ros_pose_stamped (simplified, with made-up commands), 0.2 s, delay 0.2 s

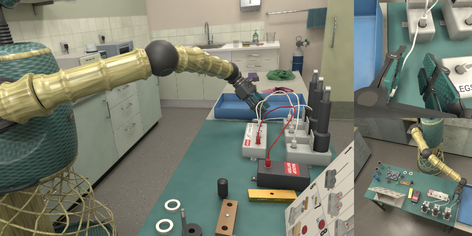R 1019 134 92, 56 -37 -74, -67 -73 -14, 32. Camera 571 -953 519, 4 93 -36, 99 -8 -9
pose: {position: {x: 1.0193, y: 0.1344, z: 0.0924}, orientation: {x: 0.862, y: -0.359, z: 0.353, w: 0.066}}
gripper: {position: 0.0318}

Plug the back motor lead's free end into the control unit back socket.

pose: {position: {x: 1.0289, y: 0.1356, z: 0.0765}, orientation: {x: 0.879, y: -0.402, z: 0.256, w: 0.006}}
gripper: {position: 0.0348}
